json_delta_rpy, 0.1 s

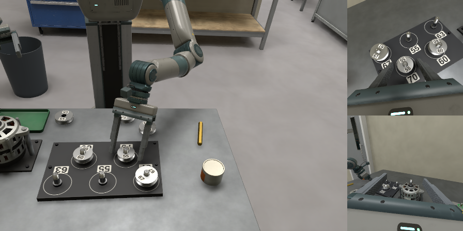R 515 -404 257, 97 21 -7, 20 -97 -12, 128. L 784 -46 41, 46 -29 -84, -53 -85 0, 85. Camera 1419 -130 718, -73 27 -63, 28 96 8

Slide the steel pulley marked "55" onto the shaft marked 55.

{}
